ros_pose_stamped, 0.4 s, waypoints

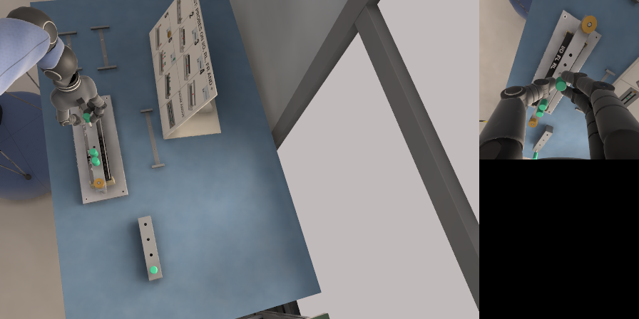R 566 -223 1004, 0 0 -100, 73 68 0, 7, tips 0 -16 176, 15 13 178, -15 14 178. Base. Camera 876 -682 2002, 13 36 -93, 99 6 16
pose: {position: {x: 0.5658, y: -0.2228, z: 1.0039}, orientation: {x: -0.398, y: -0.917, z: 0.001, w: 0.002}}
gripper: {position: 0.0066}
thumb: {thumb_x: 0.0000, thumb_y: -0.0158, thumb_z: 0.1760}
index: {index_x: 0.0152, index_y: 0.0127, index_z: 0.1779}
middle: {middle_x: -0.0152, middle_y: 0.0139, middle_z: 0.1780}
base: {forward: 0.0000, left: 0.0000, turn_left: 0.000}

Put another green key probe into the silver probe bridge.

pose: {position: {x: 0.5659, y: -0.2229, z: 0.9995}, orientation: {x: -0.401, y: -0.916, z: 0.001, w: 0.000}}
gripper: {position: 0.0000}
thumb: {thumb_x: 0.0000, thumb_y: -0.0057, thumb_z: 0.1721}
index: {index_x: 0.0152, index_y: 0.0055, index_z: 0.1752}
middle: {middle_x: -0.0152, middle_y: 0.0040, middle_z: 0.1741}
